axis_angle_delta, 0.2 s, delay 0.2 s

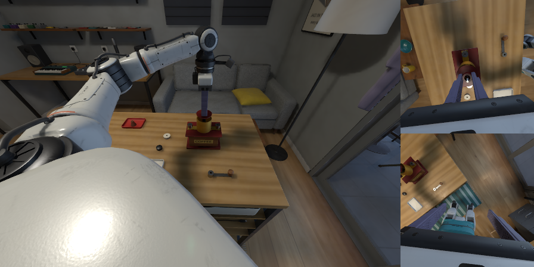R 370 -40 435, 0 0 -100, 0 -100 0, 128. L 481 416 190, 0 0 -100, -69 -72 0, 27. Base. Head 47 42. Camera 127 61 507, 51 54 -67, 73 -68 0

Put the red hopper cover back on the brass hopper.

right position: 0.0 0.0 0.0
left position: 0.0 0.0 -1.0; gripper: 0.0
base: 0.0 0.0 0.0
